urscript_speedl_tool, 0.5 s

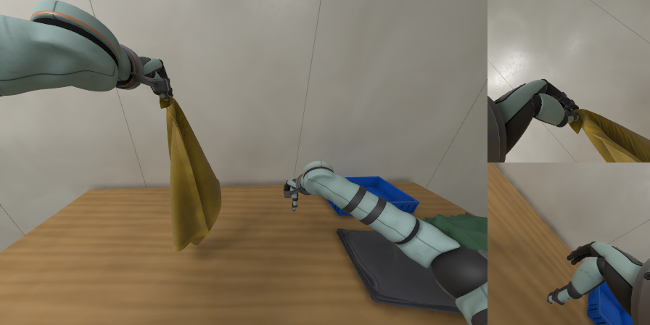R 171 377 485, -2 99 14, -10 -14 98, 68, tips 13 -1 105, 17 80 105, 4 80 105. L -188 17 431, 0 70 71, -1 71 -70, 0, tips 12 -30 105, 19 -41 105, 4 -42 106. Base. Head 0 18. Camera 607, 0 42 91, 100 0 0

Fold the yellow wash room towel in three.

speedl(in_tool([0.000, 0.000, 0.000, 0.00, 0.00, 0.00]), a=5) # right
rq_move(40) # right
set_thumb([0.000, 0.000, 0.000]) # right
set_index([0.000, 0.000, 0.000]) # right
set_middle([0.000, 0.000, 0.000]) # right
speedl(in_tool([0.000, 0.000, 0.000, 0.00, 0.00, 0.00]), a=5) # left
rq_move(255) # left
set_thumb([0.000, 0.000, 0.000]) # left
set_index([0.000, 0.000, 0.000]) # left
set_middle([0.000, 0.000, 0.000]) # left
set_base([0.000, 0.000, 0.000])
set_head([0.00, 0.00])
